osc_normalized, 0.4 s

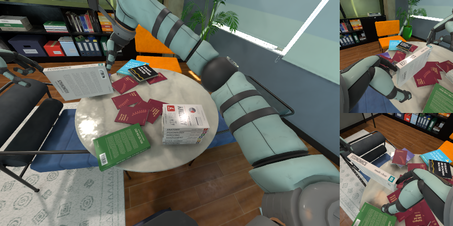R 631 -32 1026, -42 47 -77, 90 7 -44, 41, tips 13 3 104, 13 76 105, 5 37 63. L 635 164 1014, -32 -59 -74, -93 33 14, 40, tips 13 -3 104, 13 -75 105, 5 -37 62. Base. Head -25 34. Camera 207 -46 1243, 58 -34 -74, -40 -91 11

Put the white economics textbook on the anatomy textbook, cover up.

[0.001, -0.002, -0.001, 0.000, 0.000, 0.000, 0.00, 0.000, 0.000, 0.000, 0.000, 0.000, 0.000, 0.000, 0.000, 0.000, 0.000, 0.000, 0.000, 0.000, 0.000, 0.000, -0.06, 0.000, 0.000, 0.000, 0.006, -0.007, 0.005, 0.000, 0.000, 0.000, -0.036, 0.001, -0.070, 0.000, 0.000]
